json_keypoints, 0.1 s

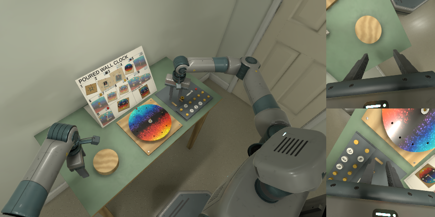R 597 -312 67, -1 0 -100, 87 50 0, 34. L 586 285 155, 0 0 -100, -90 44 0, 80. Base. Camera 198 318 980, 35 -47 -81, -73 -68 8
{"right": {"points": [597.9, -312.4, 187.2, 574.0, -325.6, 67.3, 620.6, -298.6, 67.1]}, "left": {"points": [585.8, 285.7, 275.1, 540.8, 307.3, 155.0, 630.8, 263.6, 155.1]}, "base": [0.0, 0.0, 0.000]}

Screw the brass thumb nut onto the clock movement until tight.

{"right": {"points": [595.8, -372.7, 175.2, 569.4, -377.0, 55.1, 622.6, -368.5, 55.2]}, "left": {"points": [585.7, 285.7, 275.1, 540.7, 307.3, 155.1, 630.7, 263.6, 155.1]}, "base": [-0.1, 0.0, 0.000]}
